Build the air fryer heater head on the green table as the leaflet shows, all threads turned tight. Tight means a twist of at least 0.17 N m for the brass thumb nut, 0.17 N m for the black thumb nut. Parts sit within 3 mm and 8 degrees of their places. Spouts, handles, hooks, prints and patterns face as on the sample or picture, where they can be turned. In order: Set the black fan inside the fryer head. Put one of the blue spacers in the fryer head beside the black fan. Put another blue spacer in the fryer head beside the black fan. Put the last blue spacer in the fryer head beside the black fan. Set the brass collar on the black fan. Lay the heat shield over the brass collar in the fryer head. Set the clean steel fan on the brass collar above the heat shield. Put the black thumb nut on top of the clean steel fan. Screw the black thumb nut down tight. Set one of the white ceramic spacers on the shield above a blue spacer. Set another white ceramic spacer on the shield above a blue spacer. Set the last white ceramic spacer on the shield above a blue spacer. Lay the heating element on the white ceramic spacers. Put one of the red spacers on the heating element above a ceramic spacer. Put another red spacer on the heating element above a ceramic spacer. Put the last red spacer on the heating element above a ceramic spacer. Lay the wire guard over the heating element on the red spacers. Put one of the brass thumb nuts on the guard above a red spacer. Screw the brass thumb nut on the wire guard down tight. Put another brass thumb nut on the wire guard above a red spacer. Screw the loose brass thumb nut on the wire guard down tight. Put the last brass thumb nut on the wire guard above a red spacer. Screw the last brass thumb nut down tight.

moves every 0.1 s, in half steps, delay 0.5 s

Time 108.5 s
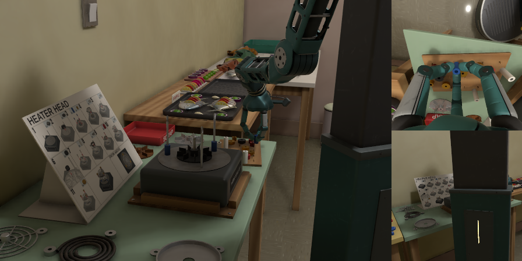C518 R552619603500600500440500420010t500486652i511507651m489506652e564544530

R468454434498464500500
R466454434498464500500
R466456434498464502500
R466456434498464502500
R468456434500464500500
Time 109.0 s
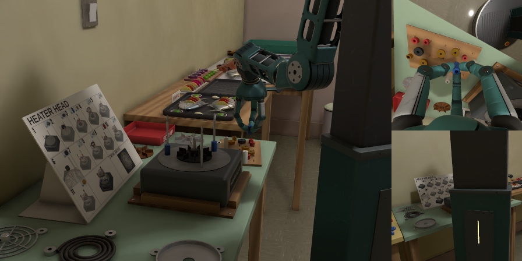C518 R544606586501600501468501405010t500486652i512507652m489506652e569550513

R468454434500464500500
R468454434498464500500
R468456434498464500500
R466456434498464500500
R466456434498464500500
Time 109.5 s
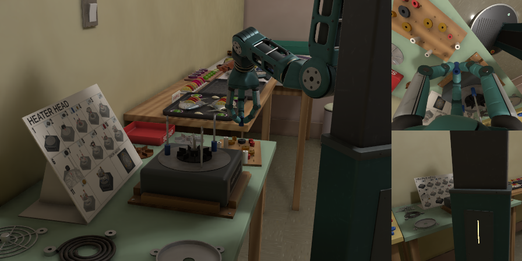C518 R535594569500600500501500400010t500486652i512507652m489506652e574551501

R466460434498464500500
R466466432498464500500
R466470430498464500500
R465476428498464500500
R463482427498464500500
